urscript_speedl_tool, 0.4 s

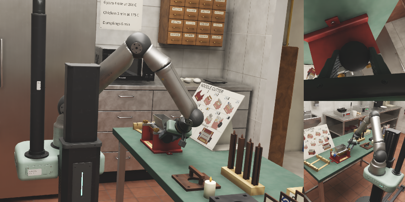R 100 480 1709, -42 59 69, -91 -26 -32, 51. Camera 1407, 1 18 98, 100 -7 0

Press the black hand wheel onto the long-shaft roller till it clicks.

speedl(in_tool([-0.004, -0.001, 0.005, 0.00, 0.00, 0.00]), a=5)
rq_move(103)
